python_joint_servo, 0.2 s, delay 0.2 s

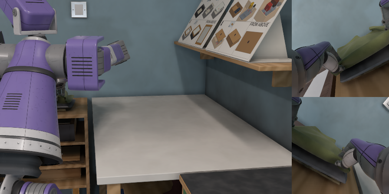R joints 125 14 -114 110 -163 75 -72, 558 81 66, 43 10 -89, 87 21 45, 3, tips 20 34 125, 20 53 126, 4 51 126, -13 48 122. L joints -38 114 41 135 3 -73 112, 515 268 66, 44 10 -89, -87 -20 -45, 3, tips 14 -31 125, 17 -49 125, 4 -49 125, -13 -48 122. Torso joints 343. Base. Camera -1135 -462 463, 97 6 -22, 6 -100 1
right.servo_j([2.174, 0.245, -1.982, 1.928, -2.853, 1.307, -1.261])
right.gripper.move(0.003)
right.move_thumb(0.020, 0.034, 0.125)
right.move_index(0.020, 0.053, 0.126)
right.move_middle(0.004, 0.051, 0.126)
right.move_ring(-0.013, 0.048, 0.122)
left.servo_j([-0.666, 1.989, 0.709, 2.363, 0.057, -1.266, 1.963])
left.gripper.move(0.003)
left.move_thumb(0.014, -0.031, 0.125)
left.move_index(0.017, -0.049, 0.125)
left.move_middle(0.004, -0.049, 0.125)
left.move_ring(-0.013, -0.048, 0.122)
torso.move(0.343)
base.move(0.000, 0.000, 0.000)

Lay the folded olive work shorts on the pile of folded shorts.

right.servo_j([2.166, 0.243, -1.984, 1.931, -2.850, 1.319, -1.254])
right.gripper.move(0.000)
right.move_thumb(0.017, 0.058, 0.116)
right.move_index(0.020, 0.038, 0.120)
right.move_middle(0.005, 0.044, 0.122)
right.move_ring(-0.013, 0.047, 0.122)
left.servo_j([-0.674, 1.989, 0.705, 2.366, 0.055, -1.269, 1.967])
left.gripper.move(0.000)
left.move_thumb(0.017, -0.054, 0.117)
left.move_index(0.019, -0.036, 0.119)
left.move_middle(0.004, -0.045, 0.122)
left.move_ring(-0.013, -0.046, 0.121)
